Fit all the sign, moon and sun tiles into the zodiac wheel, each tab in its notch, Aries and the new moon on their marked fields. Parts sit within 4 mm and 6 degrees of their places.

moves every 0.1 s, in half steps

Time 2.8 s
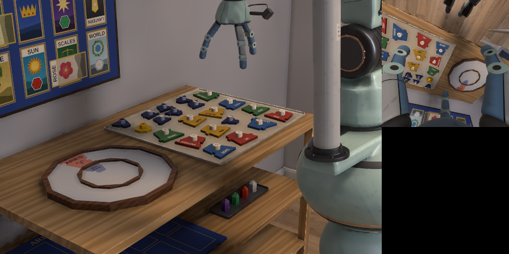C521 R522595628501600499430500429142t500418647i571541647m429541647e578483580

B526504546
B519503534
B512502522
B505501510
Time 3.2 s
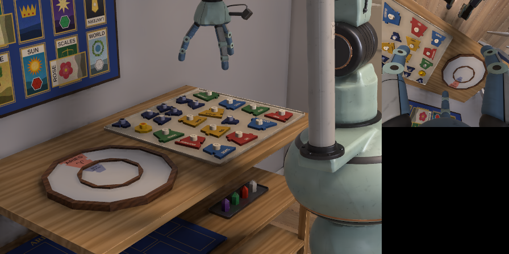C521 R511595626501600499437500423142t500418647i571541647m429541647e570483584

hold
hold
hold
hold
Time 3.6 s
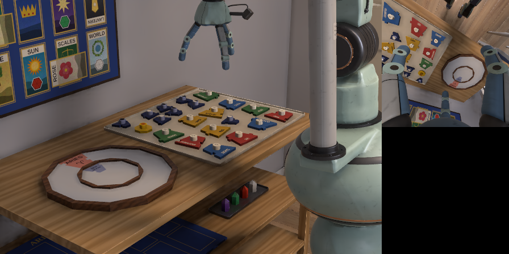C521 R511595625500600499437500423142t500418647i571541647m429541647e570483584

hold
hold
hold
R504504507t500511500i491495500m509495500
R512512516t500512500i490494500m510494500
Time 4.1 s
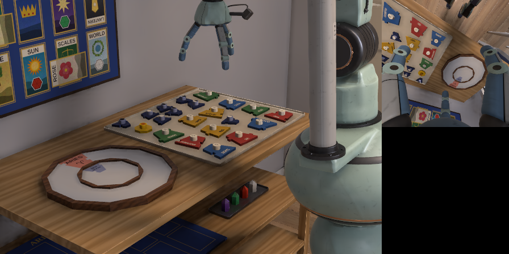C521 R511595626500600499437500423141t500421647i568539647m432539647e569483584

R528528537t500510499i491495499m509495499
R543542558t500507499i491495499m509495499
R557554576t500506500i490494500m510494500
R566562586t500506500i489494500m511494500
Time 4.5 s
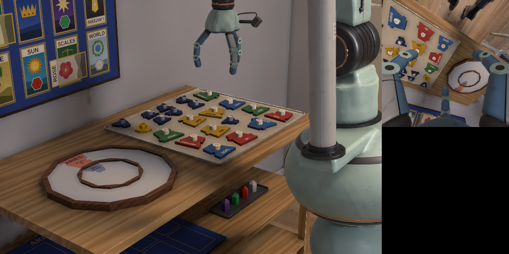C521 R520604637500600499437499423112t500434646i555532646m445532646e566484590

R568566590t500506500i489494500m511494500
R568566590t500507500i490494500m510494500
R568564590t500508500i490494500m510494500
R568564590t500508500i490494500m510494500
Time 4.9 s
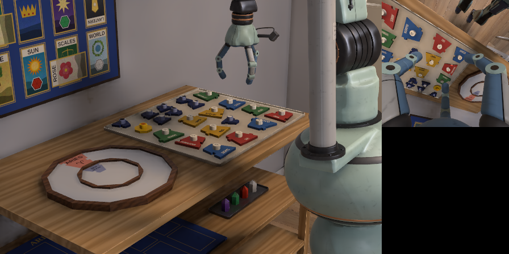C521 R535618657500600498437498423087t500443647i542524647m458524647e561490607

R569566591t500509500i490494500m510494500
R569566591t500509500i490494500m510494500
R570566590t500511500i490494500m510494500
R569566591t500512500i489494500m511494500
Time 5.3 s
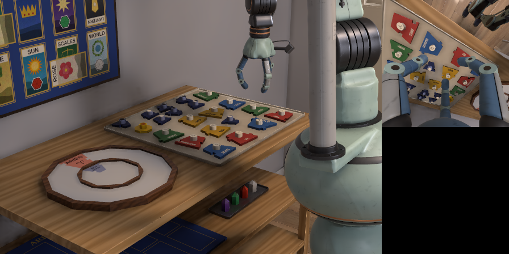C521 R549633677500600498437498423060t500455647i530517647m470517647e563500626

R569566591t500512500i491495500m509495500
R568566590t500512500i495497500m505497500
R566566586t500512500i497498500m503498500
R561566582t500502499i495497498m505497498
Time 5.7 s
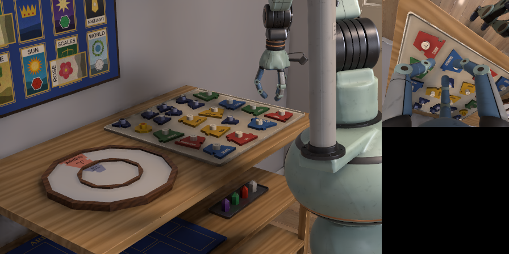C521 R564647696500600498437498423037t500471647i522513647m478513647e569515644

R545554561t500509496i485491493m515491493
R531540542t500503499i496498499m504498499
R514520522t500511497i491495496m509495496
R503510508t500499503i508505504m492505504
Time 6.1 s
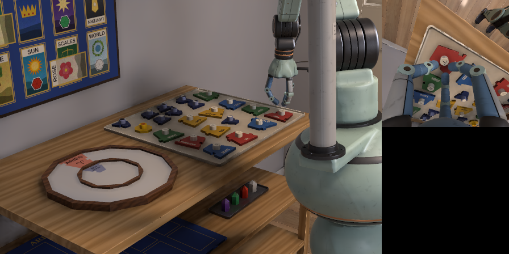C521 R571656706500600499437499423018t500478644i513507643m487507643e573525652

Rt500498502
R500500500
hold
R500500500
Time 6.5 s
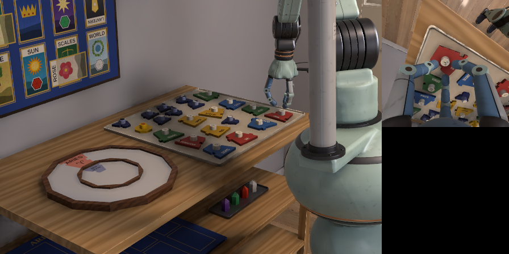C521 R572657706500600499437499423031t500476646i520512647m480512647e573525652

hold
R502506499
R504514500501502502500
R504528500
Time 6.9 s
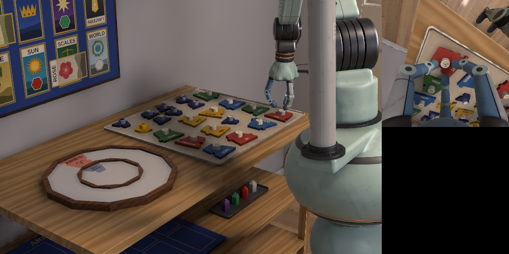C521 R572659706499600500436499423032t500476646i520512647m480512647e573526653

R502538499
R500528500
hold
hold
hold
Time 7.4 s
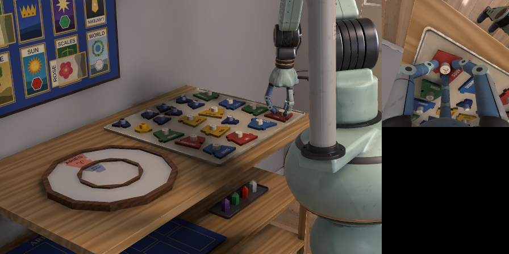C521 R572663706499600500436499423032t500476646i520512647m480512647e573530655

Rt500505501i495497500m505497500
Rt500511501
Rt500507500i495497500m505497500
Rt500506500i495497500m505497500
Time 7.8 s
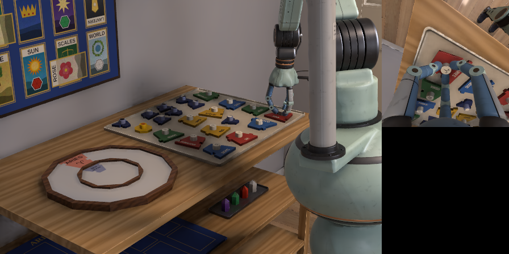C521 R572663706499600500436499423020t500484647i516509647m484509647e573530655

Rt500504498i496498498m504498498
Rt500508496i490494495m510494495
R500498500t500513493i485491490m515491490
R500490500i485491491m516491491
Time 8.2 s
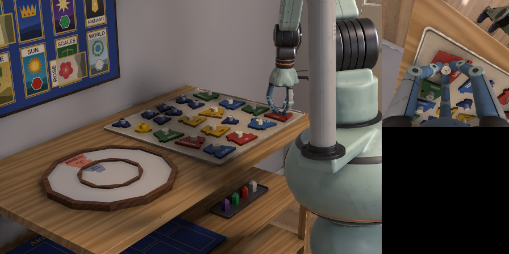C521 R572663706499600500436499423016t500486646i515508646m486508646e573530655

R497478499i484491491
R489464493500502500500t500512494m515491491
R473452484500508500500
R445450468500516500500
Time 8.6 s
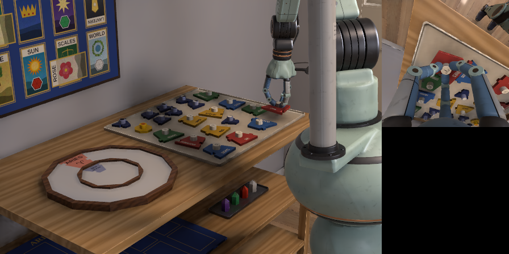C521 R568655704499600500433500426016t500486646i515508646m486508646e571524651

R419456454497522499500
R402470445497526499500
R395484441500528500500
R394496439500528500500
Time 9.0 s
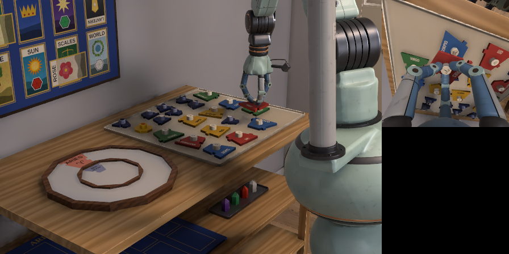C521 R547649691500600500420500441016t500486646i515508646m486508646e560516643

R394498439498530501500
R392500440499530503500
R394500439499530503500
R394500439498530501500
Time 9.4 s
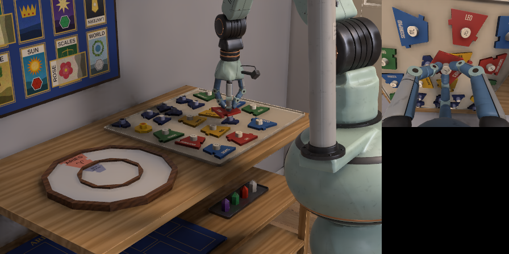C521 R523649678500600500408500460016t500486646i515508646m486508646e548514635

R392500440498530501500
R395500441498530501500
R393500437498530501500
R391500438499530503500
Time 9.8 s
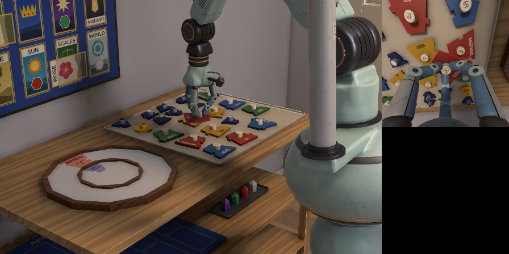C521 R500649664500600500402500482016t500486646i515508646m486508646e535515627

R395500441499530503500
R395500441498530501500
R392500440498530501500
R392500440499530503500
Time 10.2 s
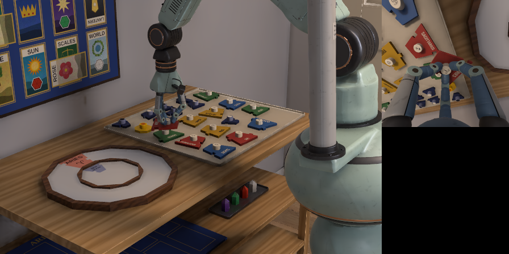C521 R476649651500600500400500505016t500486646i515508646m486508646e524519619

R395500441501528502500
R395498441500528500500
R393500437498530501500
R394500439499530503500
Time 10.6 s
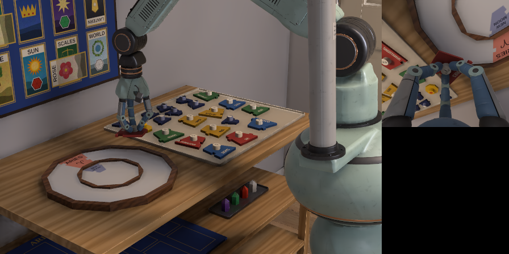C521 R453649637500600500403500526016t500486646i515508646m486508646e513526611

R394500439499530503500
R392500440498530501500
R396502442498528501500
R402510445499526503500
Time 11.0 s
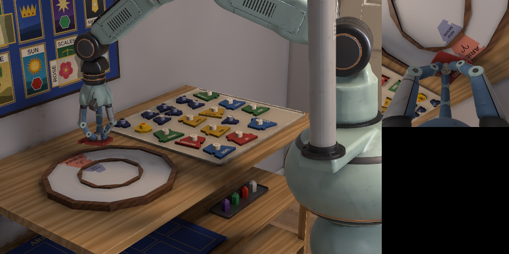C521 R430649624500600499412501547016t500486646i515508646m486508646e502539603

R417518453501524502500
R442522468501516502500
R468524482499508503500
R487520494
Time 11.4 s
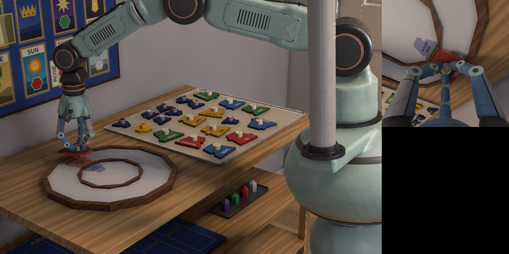C521 R419654617500600499417500556016t500486646i515508646m486508646e496553599

R497514499
hold
R500502500
hold
hold
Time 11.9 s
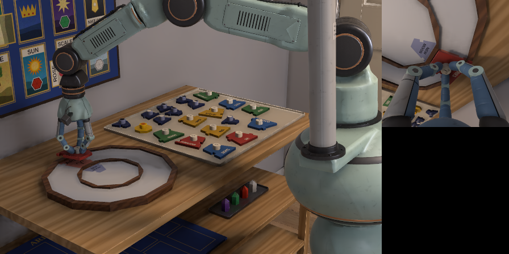C521 R419656617499600499417500556016t500486646i515508646m486508646e495554599

R503502505
R505504508
R504506507
R501508502
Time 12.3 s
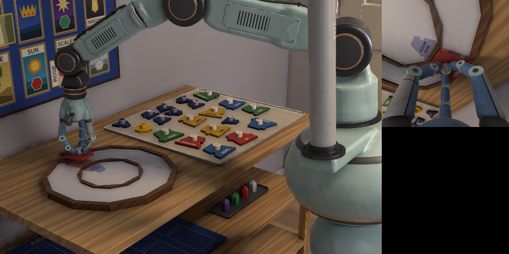C521 R420657619499600499417500556016t500486646i515508646m486508646e496554599

R500510500
R500512500
R500516500
R500520500i484490490m516492491
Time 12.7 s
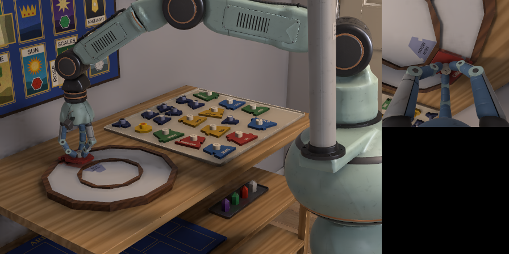C521 R420660619499600499417500556016t500486646i515508646m486508646e495556599

R500518500
R500510500
hold
hold
R500500500t500509496i488493494m512493494
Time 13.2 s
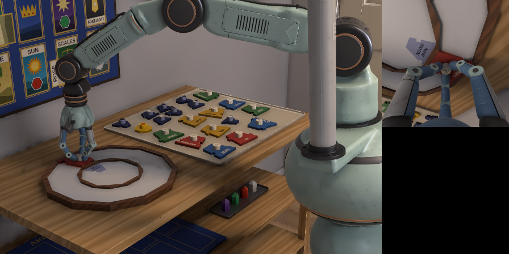C521 R420662619499600499417500556016t500485646i515508646m486509646e495558600

Rt500503499i496497498m504498498
Rt500499500i501500500m499501500
Rt500497500i502501500m497502500
Rt500495500i504502500m496502500
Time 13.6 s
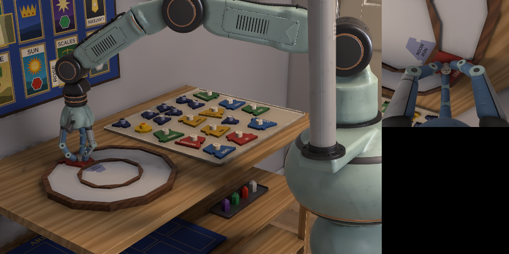C521 R420662619499600499417500556021t500483647i517509647m483510646e495558600

Rt500492500i506504500m494503500
Rt500494500i504502500m497502500
Rm498501500
hold
R500494500
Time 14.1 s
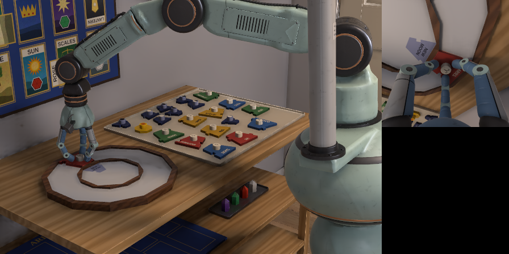C521 R420662619499600499417500556032t500476647i521512647m479512646e495558600

R500488500
R505478504
R512474511
R531474528499496498500
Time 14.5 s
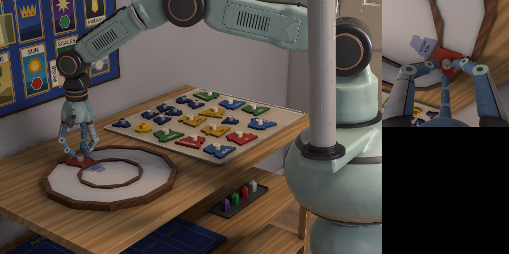C521 R421658620499600499417500556032t500476647i521512647m479512647e496554600

R555478546499492498500
R572484563500490500500
R585492572502488499500
R591498578502488499500
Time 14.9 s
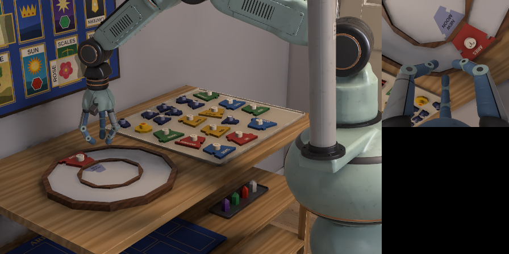C521 R436654633499600499413500549032t500476647i521512647m479512647e503541607

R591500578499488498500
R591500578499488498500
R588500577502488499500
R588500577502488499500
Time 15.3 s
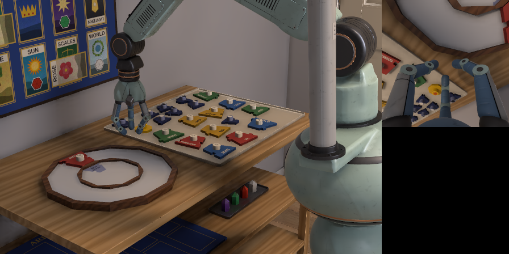C521 R455654650499600499409500541032t500476647i521512647m479512647e512533617

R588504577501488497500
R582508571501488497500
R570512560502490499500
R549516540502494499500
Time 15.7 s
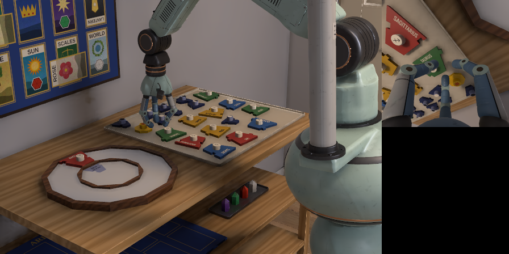C521 R473656665500600499406500533032t500476647i521512647m479512647e520530626

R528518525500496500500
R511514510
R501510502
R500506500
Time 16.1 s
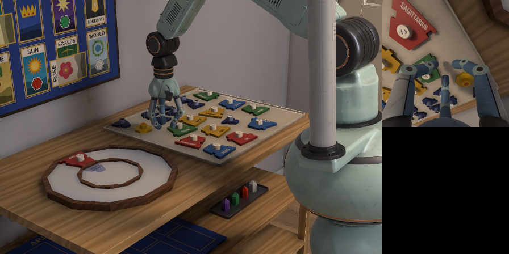C521 R477659668500600499405500531032t500476647i521512647m479512647e521532629

hold
hold
R520500521500496500500
R540500541500494500500
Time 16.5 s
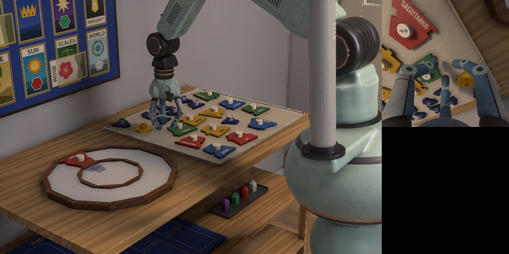C521 R478659670500600499405500530032t500476647i521512647m479512647e522532630

R549500552500492500500
R547500549502492499500
R527500528
R508500509
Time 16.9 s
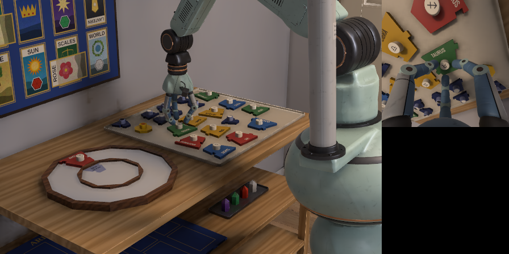C521 R487659679500600500403500526032t500476647i521512647m479512647e527532635

hold
hold
R500516500
R500530500
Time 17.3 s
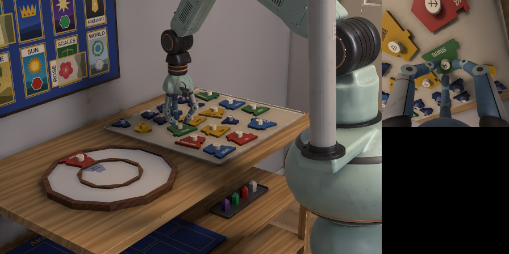C521 R487660679500600500403500526032t500476647i521512647m479512647e526533635

R500524500
hold
hold
R499500498
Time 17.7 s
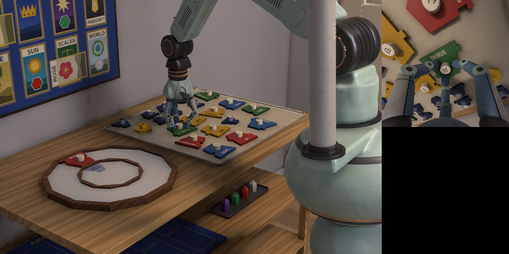C521 R487664679500600500403500526032t500476647i521512647m479512647e526535636

hold
hold
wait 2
Rt500511500i490495500m509495500
Rt500504498i495498498m504497498
